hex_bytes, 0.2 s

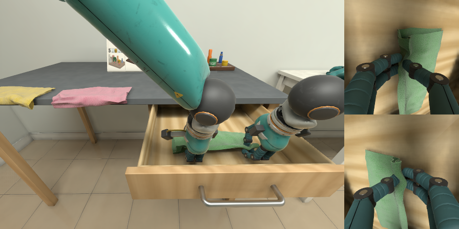R 234 305 299, -1 91 42, 1 42 -91, 2, tips 0 -10 145, 12 9 147, -12 9 147. L 58 303 294, -1 89 45, -1 -45 89, 0, tips 0 9 145, 12 -7 146, -12 -8 146. Base. Head 0 32. Camera 1062, 0 52 85, 100 0 0

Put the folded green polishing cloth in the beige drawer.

7F78007F87D3801801E1F8007C280080083A7FF8008407FF8047F87F484D804801E1F8008408018007B97FE8007C1803800800800800800
